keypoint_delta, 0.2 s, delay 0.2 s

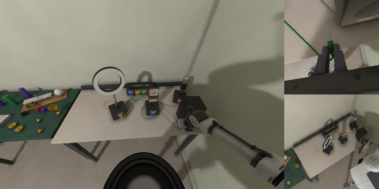R 268 605 314, 0 95 33, 100 0 1, 11. Base. Camera 693, 0 70 72, 100 0 0

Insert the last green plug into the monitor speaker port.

R518525489510495514489495513
